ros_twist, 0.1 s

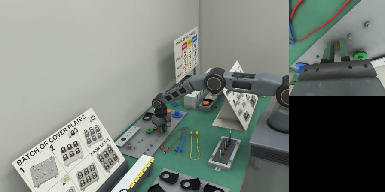R 672 60 27, 0 0 -100, 49 87 0, 19. Base. Camera 23 1154 878, 51 -74 -44, -85 -52 -11

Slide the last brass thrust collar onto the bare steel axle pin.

twist: {linear: {x: 0.000, y: 0.000, z: 0.000}, angular: {x: 0.00, y: 0.00, z: 0.00}}
gripper: {position: 0.007}
cmd_vel: {linear: {x: 0.000, y: 0.000}, angular: {z: 0.00}}
